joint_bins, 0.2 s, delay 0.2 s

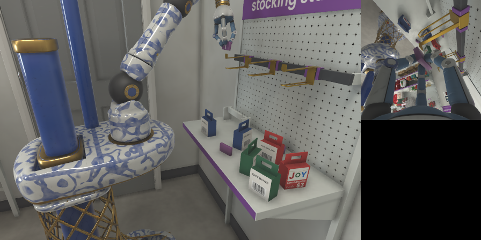R joints -7 35 31 47 -33 115 95, 525 106 414, -9 -33 -94, 35 -89 28, 17, tips 0 -16 146, 15 8 148, -13 10 147. Torso joints 578. Base. Camera -79 -716 461, 39 84 -38, 90 -43 -2

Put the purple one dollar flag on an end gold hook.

130 121 128 141 128 117 132 3 128 128 128 128 128 128 128 128 128 128 128 128 128
